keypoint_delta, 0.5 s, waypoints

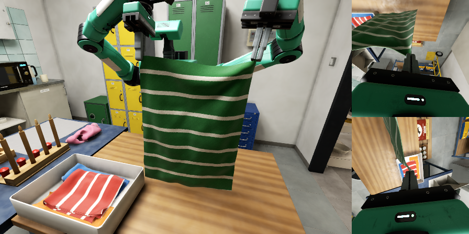R -105 18 516, -4 95 -30, -26 -30 -92, 1. L 198 15 432, -22 94 -26, 88 7 -47, 2. Base. Camera 516, 0 38 93, 100 0 0

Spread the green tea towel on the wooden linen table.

R501500500499499496501501504 L500500500496499501504500497 B500500500
